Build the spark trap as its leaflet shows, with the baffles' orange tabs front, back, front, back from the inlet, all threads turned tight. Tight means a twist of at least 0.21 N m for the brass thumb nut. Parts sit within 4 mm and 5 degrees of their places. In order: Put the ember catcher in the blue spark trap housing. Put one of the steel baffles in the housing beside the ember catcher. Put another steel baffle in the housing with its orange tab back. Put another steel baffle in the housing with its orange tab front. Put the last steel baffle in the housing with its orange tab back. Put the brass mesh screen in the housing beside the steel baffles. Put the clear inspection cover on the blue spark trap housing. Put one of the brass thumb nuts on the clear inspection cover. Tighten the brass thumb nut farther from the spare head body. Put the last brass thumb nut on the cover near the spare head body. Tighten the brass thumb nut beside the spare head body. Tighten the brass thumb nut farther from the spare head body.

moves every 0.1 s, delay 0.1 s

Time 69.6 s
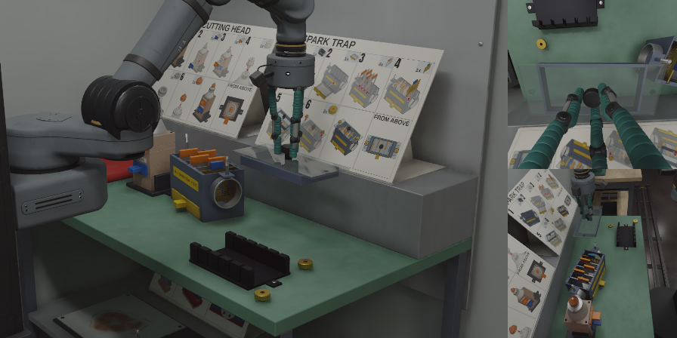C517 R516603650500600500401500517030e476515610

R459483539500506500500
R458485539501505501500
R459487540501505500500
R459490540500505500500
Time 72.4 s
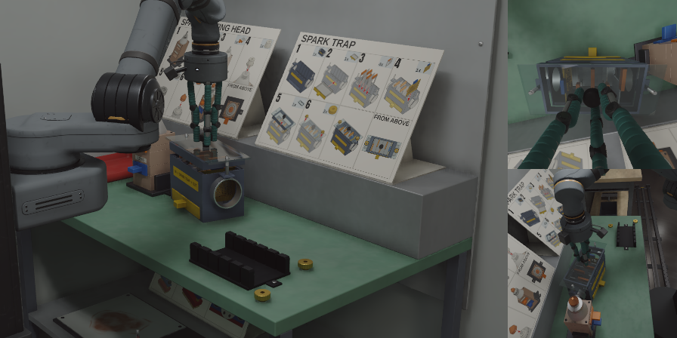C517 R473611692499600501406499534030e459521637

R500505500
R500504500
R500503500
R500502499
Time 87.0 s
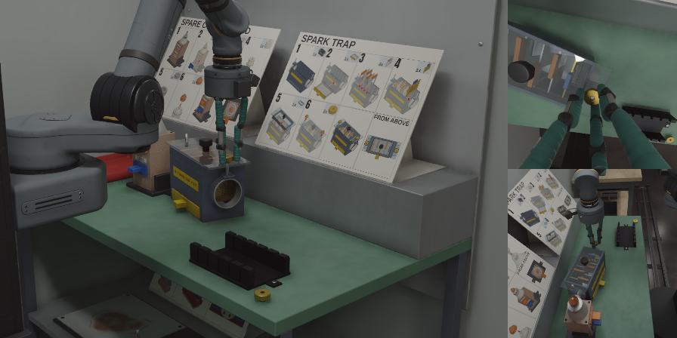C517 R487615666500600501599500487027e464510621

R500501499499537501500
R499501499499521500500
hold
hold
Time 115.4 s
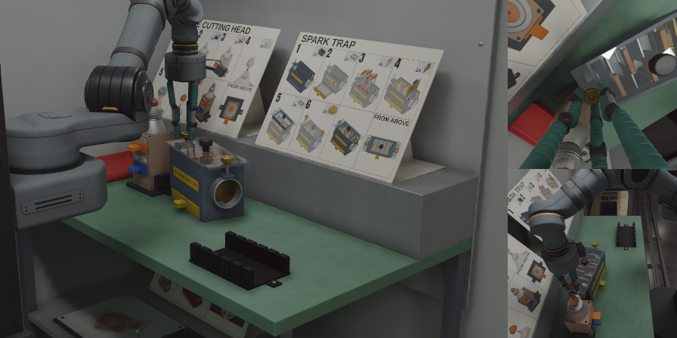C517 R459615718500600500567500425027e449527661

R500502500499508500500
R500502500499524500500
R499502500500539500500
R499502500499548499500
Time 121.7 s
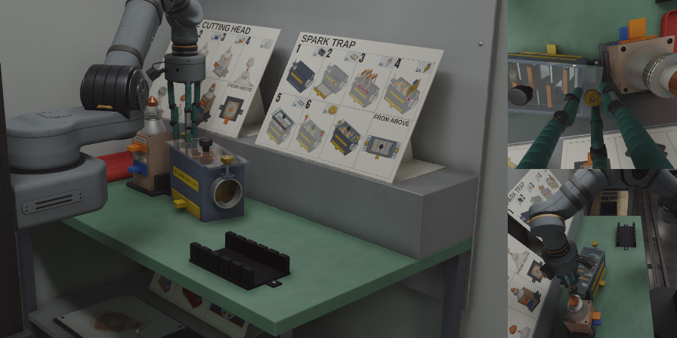C517 R459616717500600500400500505036e447524662

R500499500500441501500
R500500500500442501500e503504499
R500500500500442500500
R500500500500443500500
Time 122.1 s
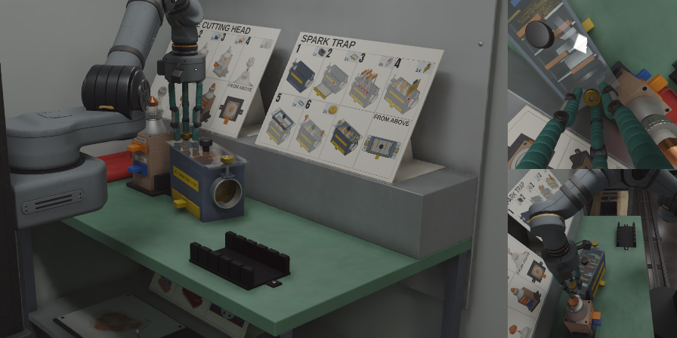C517 R459616717500600500433500426036e448525662

R499500500500443500500
R500501500500442500500
R500500500500442500500
R500500500500443501500
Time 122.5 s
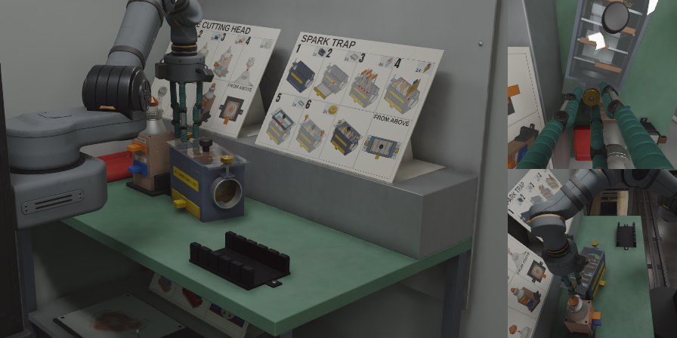C517 R459616718500600500513500401036e448525662

R500500500500448500500
R501500500500457500500
R500500500500474500500
R500500500
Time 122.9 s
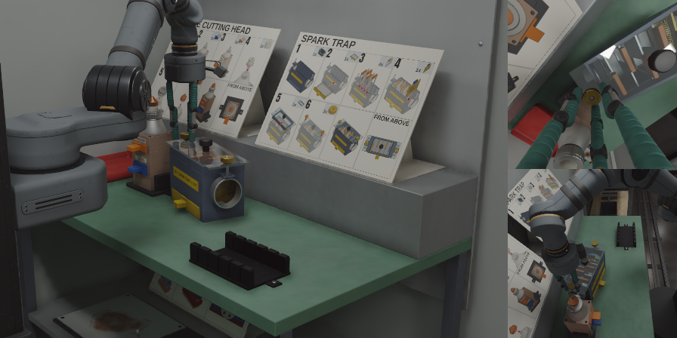C517 R459616718500600500568500427036e448525662

hold
hold
R500500500500500500464
hold
hold
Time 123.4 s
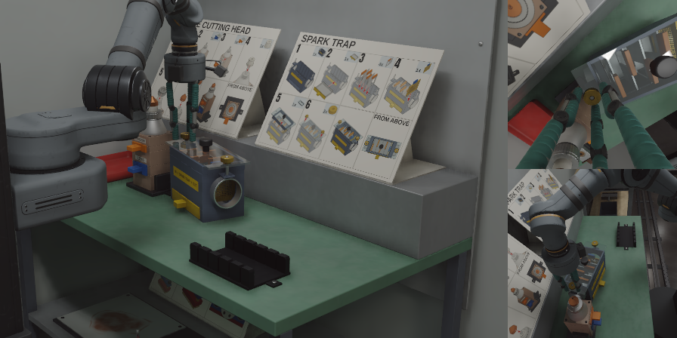C517 R459616718500600500569500428032e448525662

hold
hold
hold
hold
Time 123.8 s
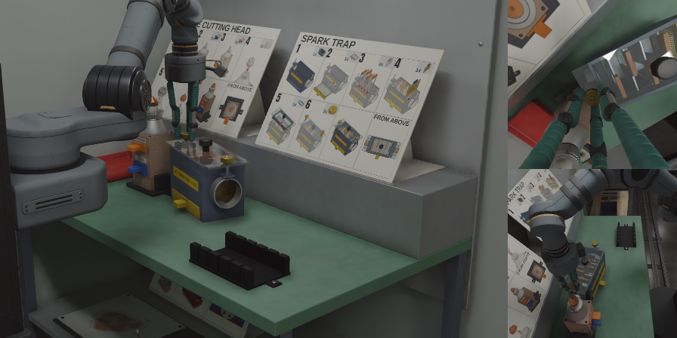C517 R459616718500600500569500428027e448525662

hold
R499500499499510500500
R499500499499528500500
R499500499500543500500
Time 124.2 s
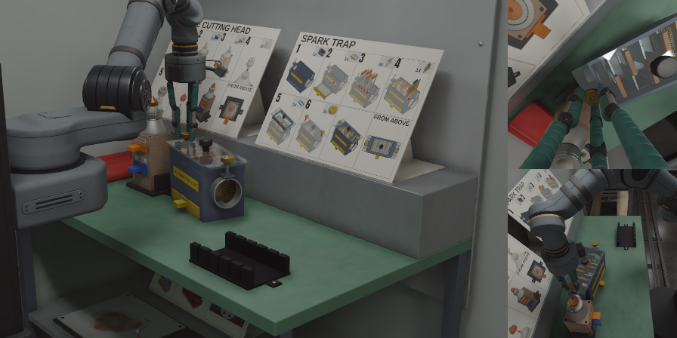C517 R459616718500600500560500420027e448525662

R499500499500552500500
R499500499499557500500e501503500
R499500499499558500500
R499500499500558500500
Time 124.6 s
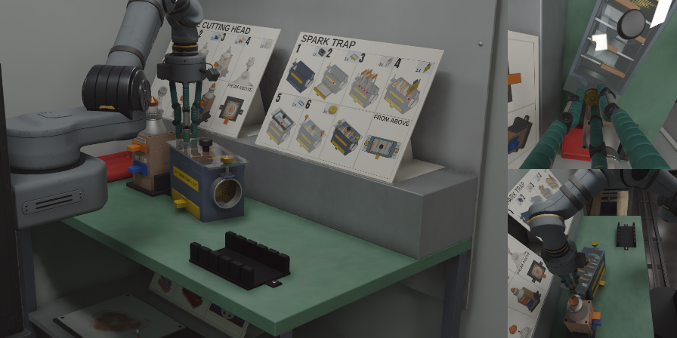C517 R460616718500600500486500401027e448526662

R499500499500558500500
R499500499499558500500
R498500499499559500500
R498500499500558500500
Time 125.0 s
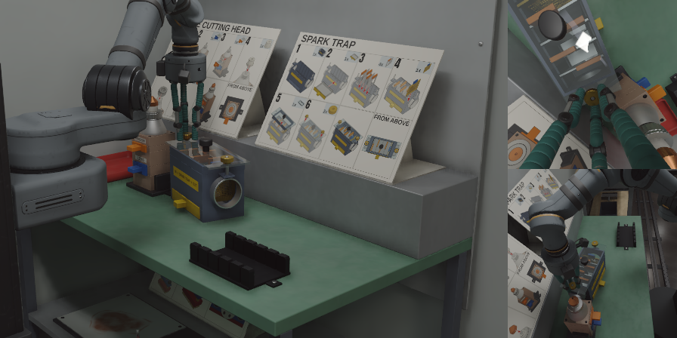C517 R460616718500600500416500446027e448525662

R498500499499558500500
R499500500499557500500
R499500500499558499500
R499500500499559499500
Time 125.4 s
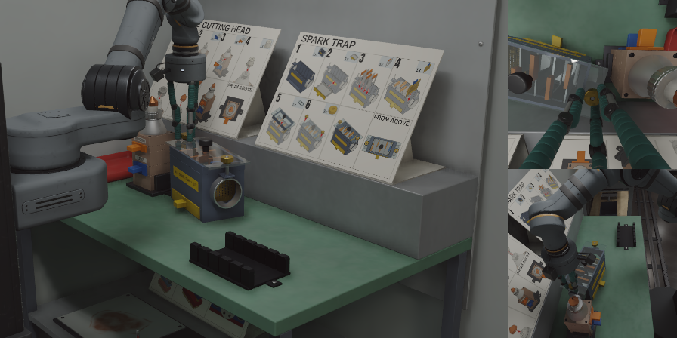C517 R460616718500600500405500530027e447524663

R499500500500558500500
R499500500500558500500e501501499
R499500500500558500500
R499500500500558499500
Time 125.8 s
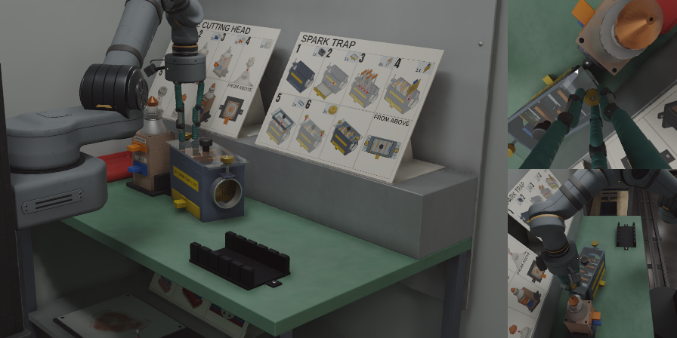C517 R459616718500600500461500592027e447524663

R499500500500559499500
R499500500500558499500
R500500500499558499500
R500500500499558499500
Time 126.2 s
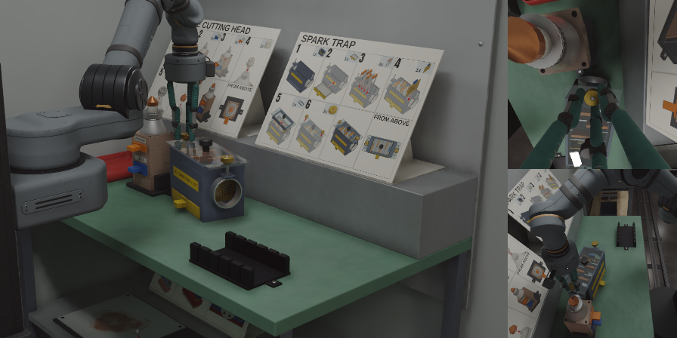C517 R459616718500600500546500589027e447523663

R500500499499558499500
R500500499499559499500
R500500499499559499500
R500500499499555499500
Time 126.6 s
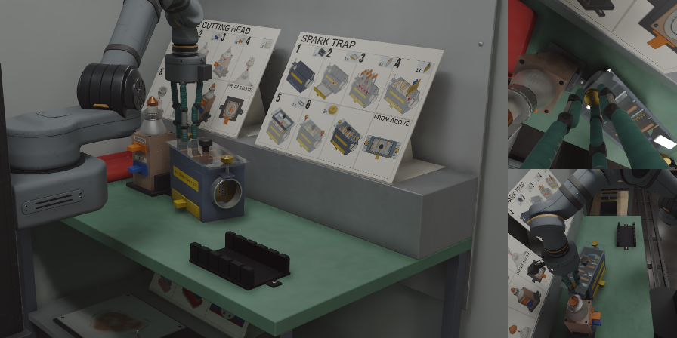C517 R459616718500600500597500522027e446522663

R499500499499549499500e499501499
R499500499499536500500
R499500499499517500500
hold
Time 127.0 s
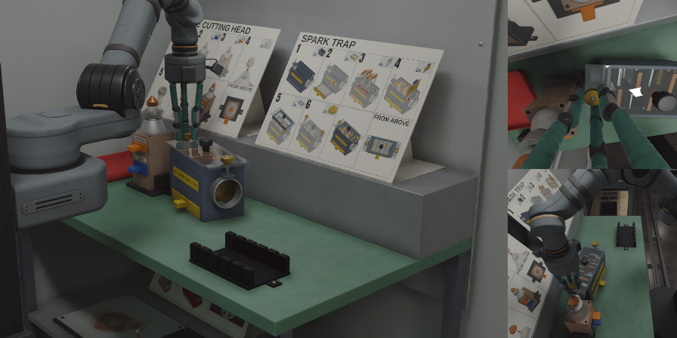C517 R459616718500600500592500461027e446523664

hold
R499500499499500500510
R499500499499500500509
hold
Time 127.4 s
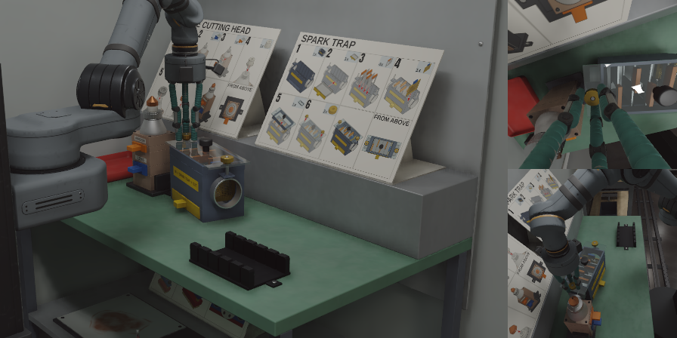C517 R459616718500600500592500460028e446523664

hold
R501500500500497500500
R501500500500482500500
R501500500500465500500
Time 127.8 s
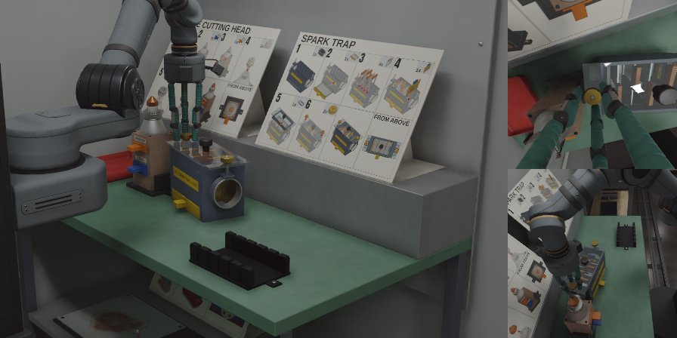C517 R459616718500600500594500465036e446523664

R500500500500452501500
R500500500500445501500
R500500500501442500500
R500500500501442500500
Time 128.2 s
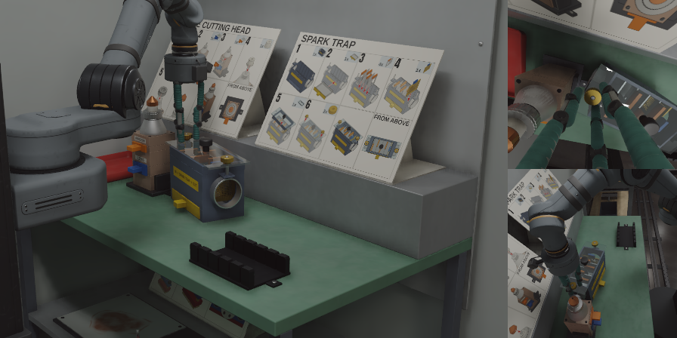C517 R459616718500600499593500537036e446523663

R500499500500442501500
R500500500500442501500
R501501500500443500500
R500500500500442500500
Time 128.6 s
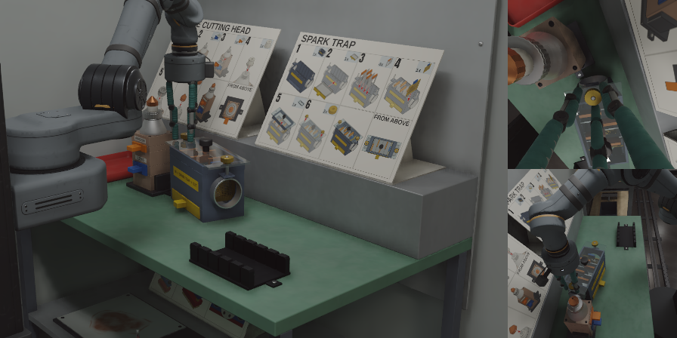C517 R459616718500600500532500595036e447524663

R500499500500441501500
R500500500500442501500
R500500500500442501500
R500500500500442500500
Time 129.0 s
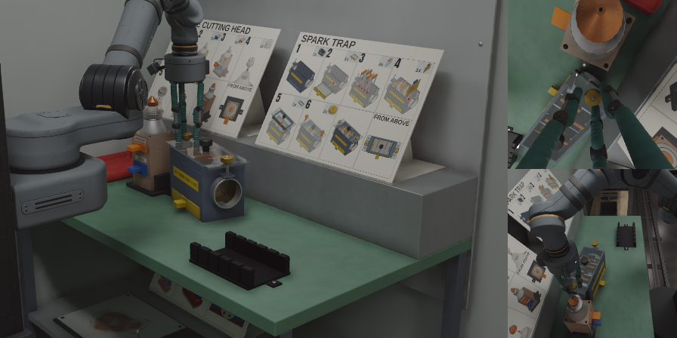C517 R459616718500600500448500585036e447524663

R500500500500442500500
R500500500500442501500
R500500500500442501500
R500500500500442500500
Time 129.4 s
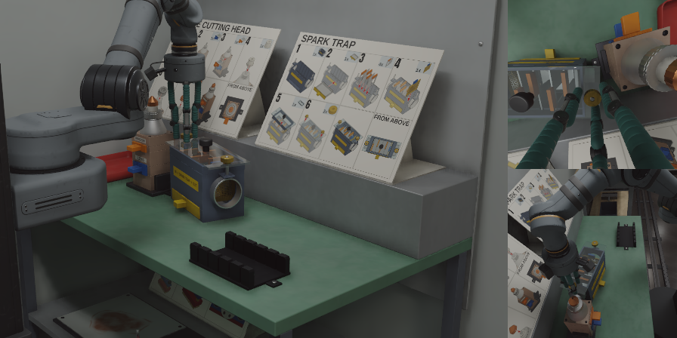C517 R459616718500600500401500516036e447524663

R500500500500441500500
R500500500500442501500
R500501500500442501500e503505499
R500501500500442500500
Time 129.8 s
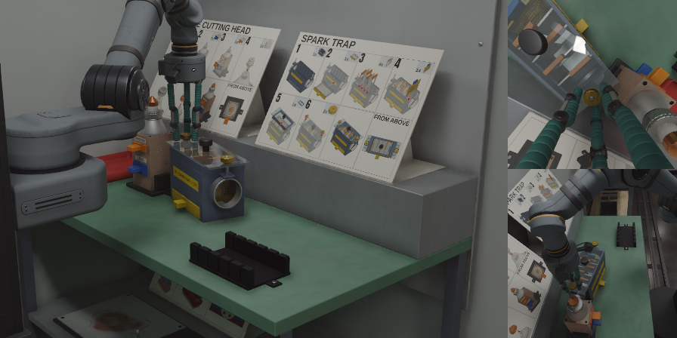C517 R459616718500600500425500434036e448525662

R500500500500442500500
R500499500500442500500
R500500500500442500500
R500500500500442500500
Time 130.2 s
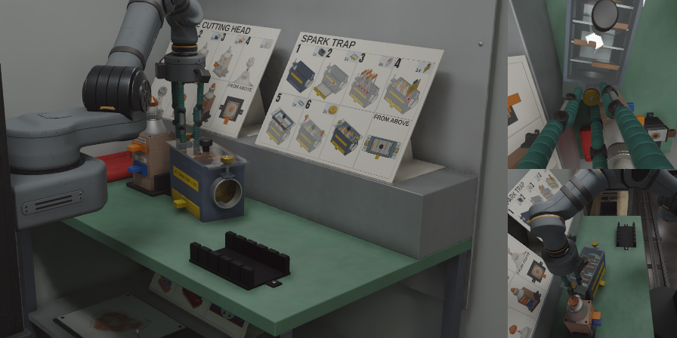C517 R459616718500600500502500400036e448526662

R500500500500448501500
R500500500500456501500
R500500500500474500500
hold
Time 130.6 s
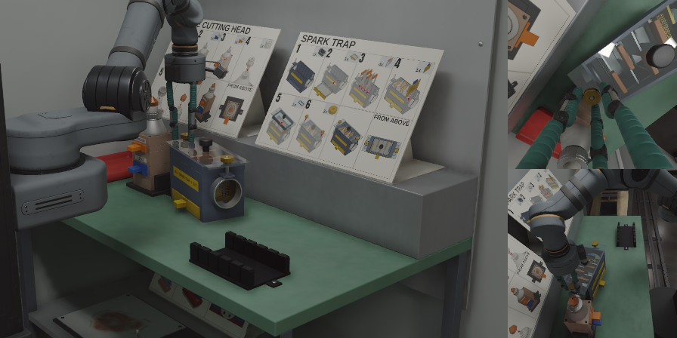C517 R459616718499600500567500425036e448526662

hold
hold
R501500500500500500464
hold
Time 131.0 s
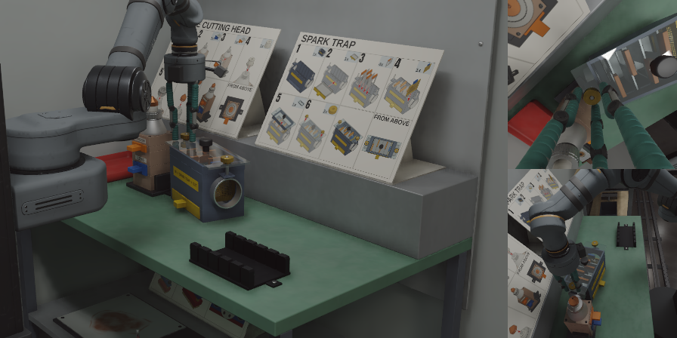C517 R459616718500600500569500428035e448526662

R500500500
hold
hold
hold
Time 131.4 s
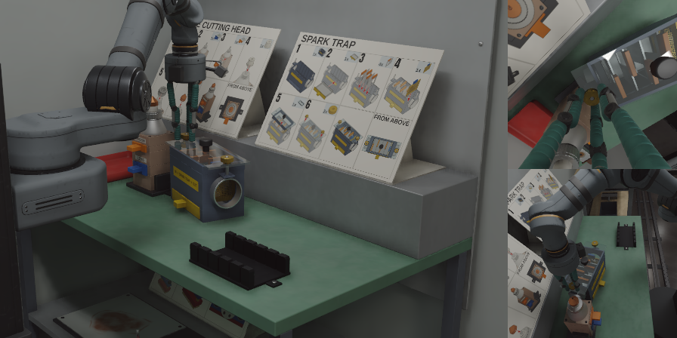C517 R459616718500600500569500428027e448526662

hold
hold
R499500500500510500500
R499500500500527500500
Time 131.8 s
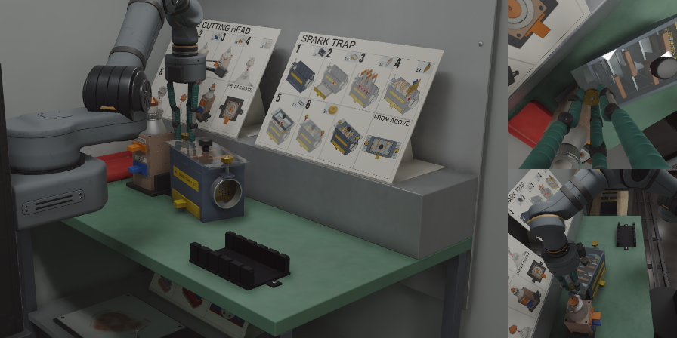C517 R459616718500600500565500424027e448526662

R499500500500543500500
R499500500500553500500
R499500500500556499500
R499500500500557499500e500502501
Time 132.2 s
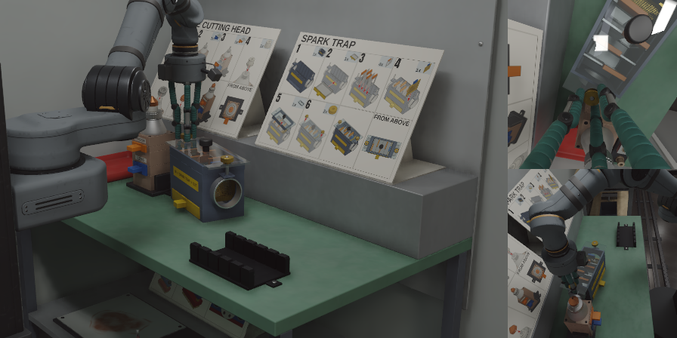C517 R459616718500600500498500400027e448525662

R499500500500558500500
R500500500500559500500
R500500500500558500500
R500500499500558500500
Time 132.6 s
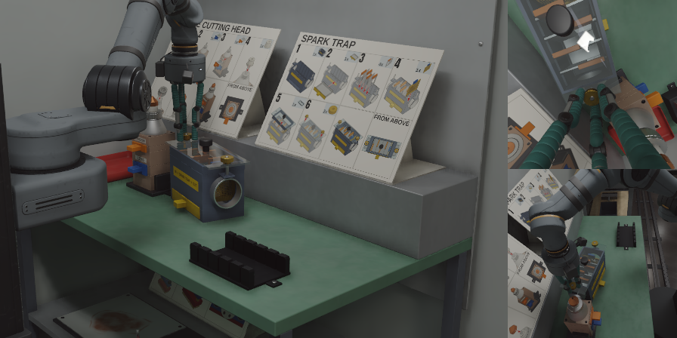C517 R459616718500600500422500437027e448525662

R500500499500559500500
R499500499499558500500
R499500499499558500500
R499500499499558499500
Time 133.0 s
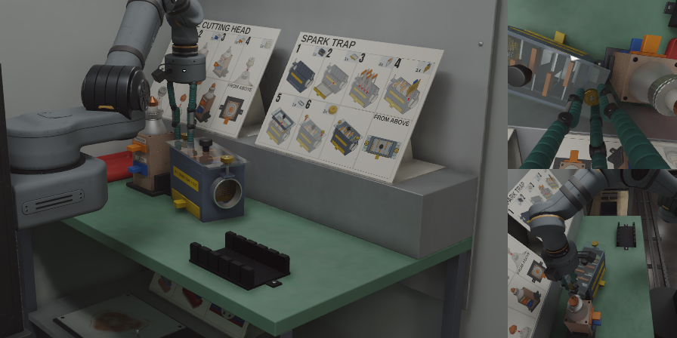C517 R459616718500600500402500520027e447525663

R499500499499558499500
R499500499499558500500
R499500499500559500500e501501499
R499500499500558500500
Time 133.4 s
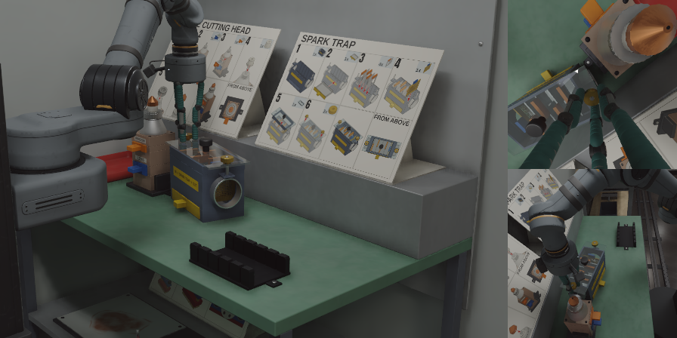C517 R459616718500600500451500587027e447524663

R499500499499559500500
R499500499499559500500
R499500499499558499500
R499500499499558499500
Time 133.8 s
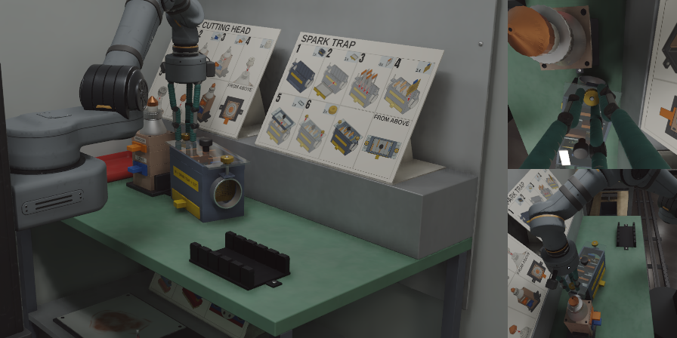C517 R460616718500600500536500593027e447524663

R499500499499558500500
R499500499499558500500
R498500499499558499500
R498500499499558499500
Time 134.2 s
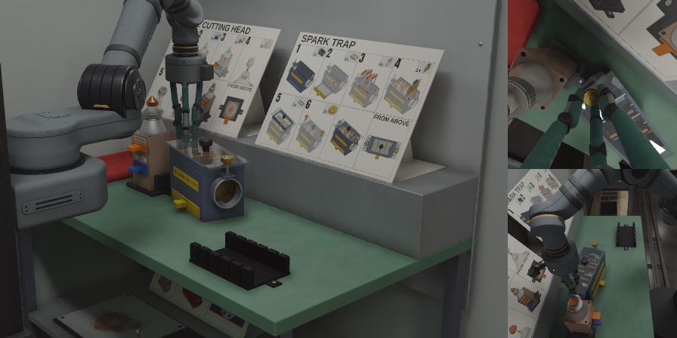C517 R460616718500600500595500532027e446523663

R498500499499554500500e500501501
R499500500499549500500
R499500500499536500500
R499500500499517500500
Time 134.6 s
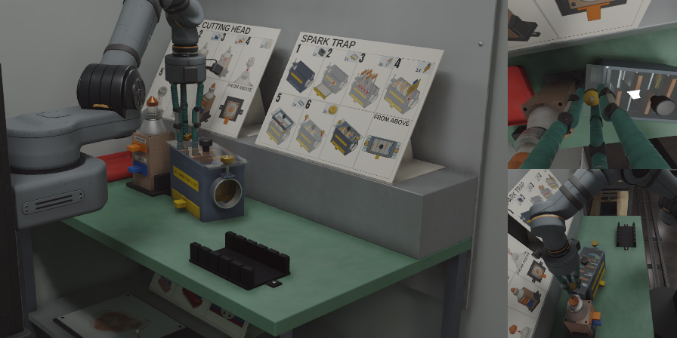C517 R460616718500600500593500464027e446523664

hold
hold
R499500500500499500510
R499500500500499500509
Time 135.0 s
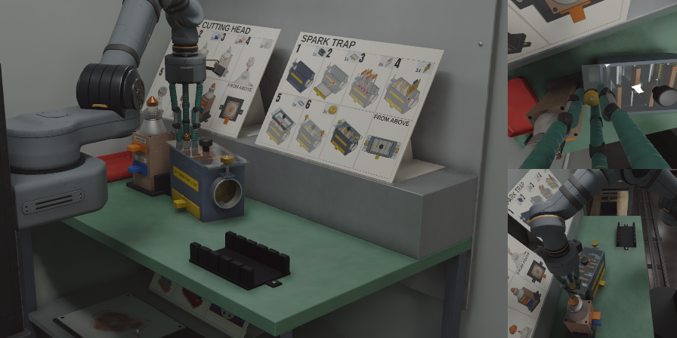C517 R459616718500600500592500460028e446523663

R499500500
R500500500499500500500
R501500500499498500500
R501500500500484500500
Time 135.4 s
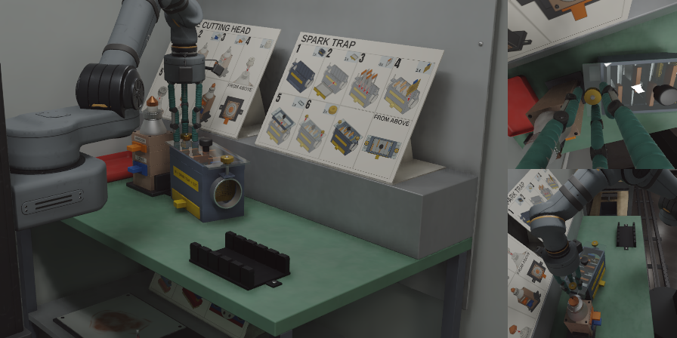C517 R459616718500600500592500462036e446523664

R501500499500468500500
R500500499500456500500
R500500500500451501500
R500500500500449501500
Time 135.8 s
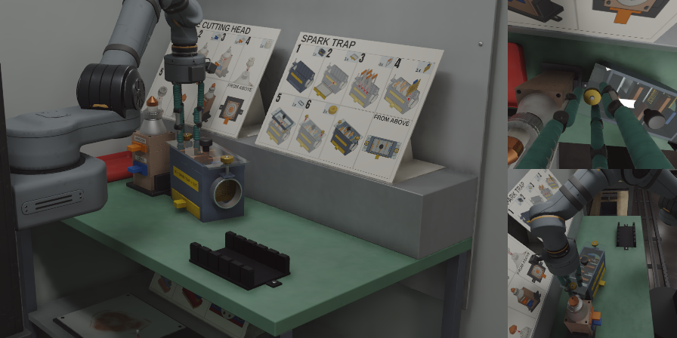C517 R459616717500600500598500520036e446523664

R500500500500448500500
R500500500501448500500
R500500500500448501500
R500500500500448501500
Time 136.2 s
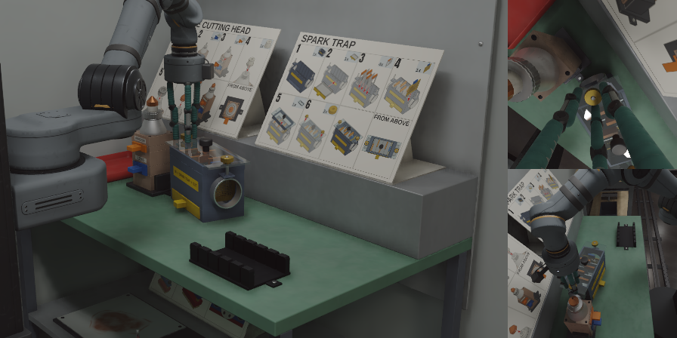C517 R459616717500600500556500583036e446524663

R500500501500448500500
R500500500500453500500
R500500500500461501500
R500500500500477501500
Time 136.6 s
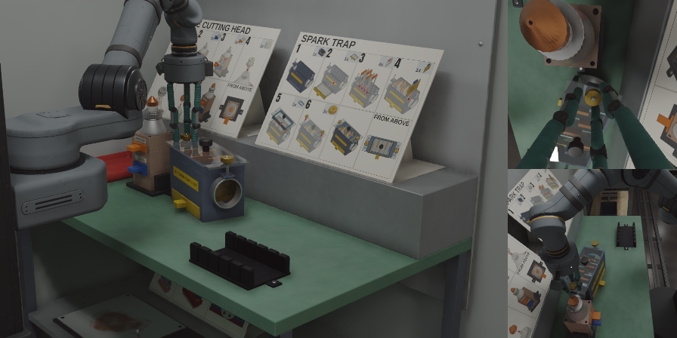C517 R459616718500600500490500600036e447524663

R500500500500492500500
hold
hold
R500500500500501500464
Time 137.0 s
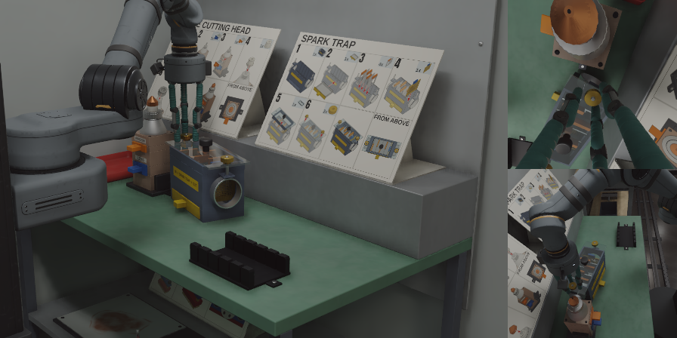C517 R459616718500600500483500599036e447524663

hold
hold
hold
hold
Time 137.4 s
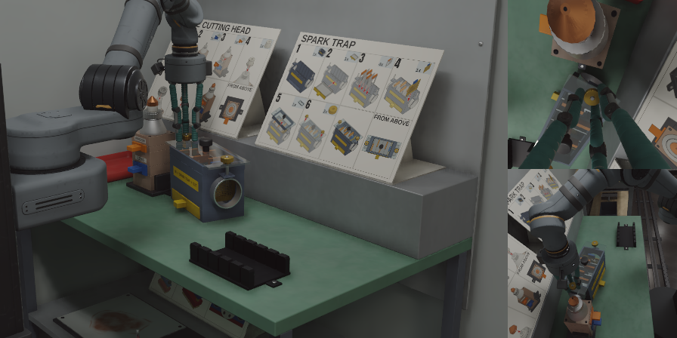C517 R460616718500600500484500599028e447524663

hold
hold
hold
R499500500500511500500
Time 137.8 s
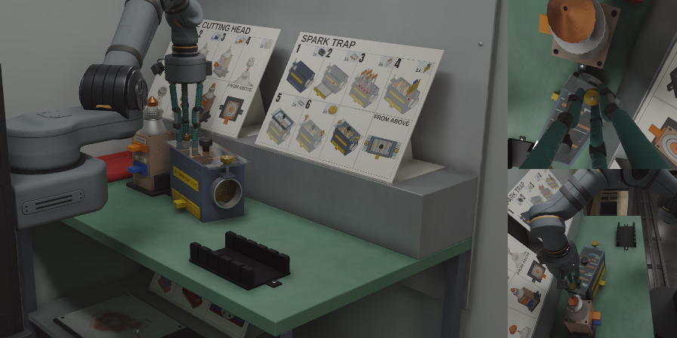C517 R460616718500600500484500599027e447524663

R499500500500531500500
R499500500500545500500e501501499
R499500500500549500500
R499500500500550500500
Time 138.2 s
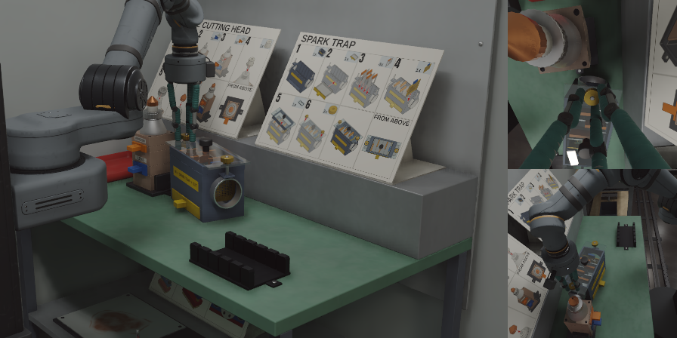C517 R459616718500600500541500591027e447524663

R499500500500550500500
R499500500500543500500
R499500500500530499500
R499500500500521499500
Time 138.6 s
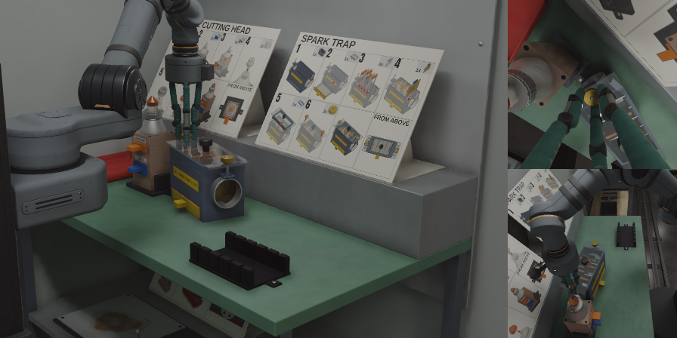C517 R459616718500600500586500551027e447523663

R499500500500518500500
R499500500500518500500
R499500500499518500500
R499500500499518500500
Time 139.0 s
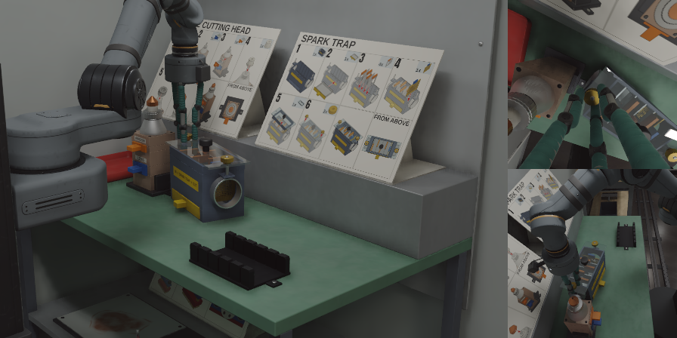C517 R459616718500600500596500526027e446523663

R499500500500518500500
R499500500500514500500
R499500500500507500500
hold
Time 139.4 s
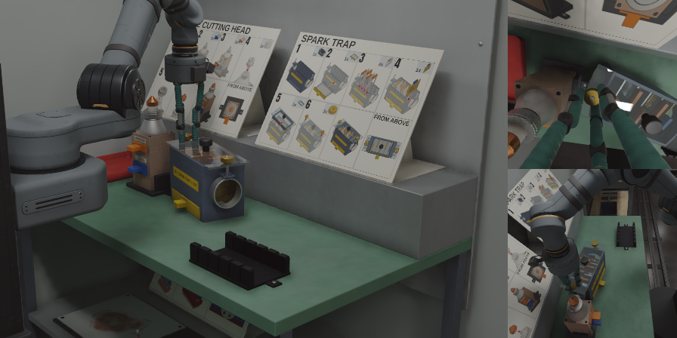C517 R459616718500600500600500508027e446523663

hold
R499500500500501500510
R499500500500501500509
R500500500
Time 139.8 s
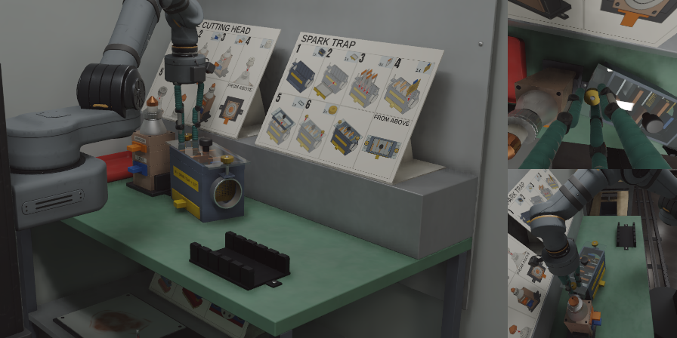C517 R459616718500600500600500508034e446523663

hold
R501498500
R501490500
R501481499
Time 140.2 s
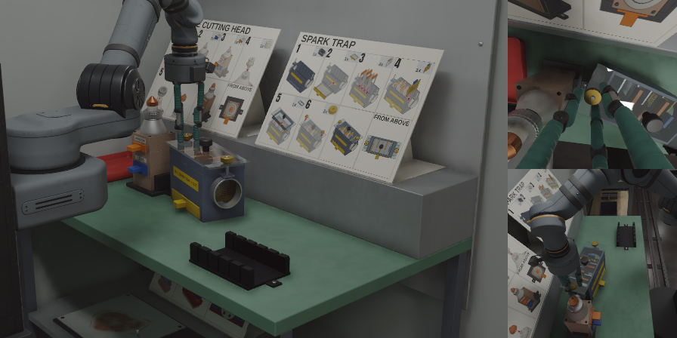C517 R459615718500600500600500507036e446522663

R503479495500498500500
R505481490499495500500
R509485485499489500500
R511489480500482500500
